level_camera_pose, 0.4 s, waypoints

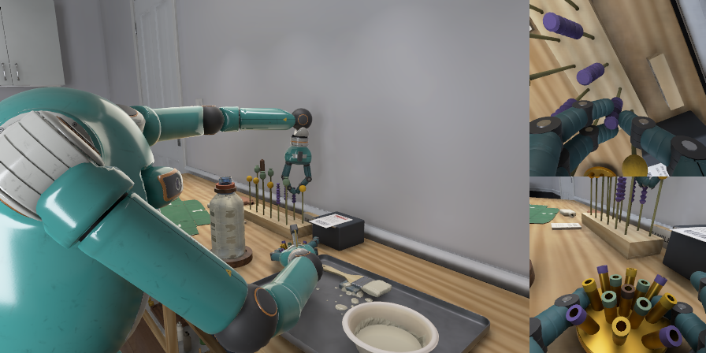R 63 413 968, -7 22 97, 98 -14 10, 72, tips 0 -32 147, 12 75 147, -12 39 147. L 96 303 1215, -9 100 -3, 99 9 6, 1, tips 0 9 145, 12 -12 146, -12 -6 146. Base. Camera 447, -1 21 98, 100 3 0
R516603492493522597598486510072t500500500i500500500m500500500 L524576554491600497599509506001t500500500i500500500m500500500 B500500500

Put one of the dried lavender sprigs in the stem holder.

R516603492493522597598485510057t500515497m500480497 L524573554491600497599509506000t500497499i500505498m500501499
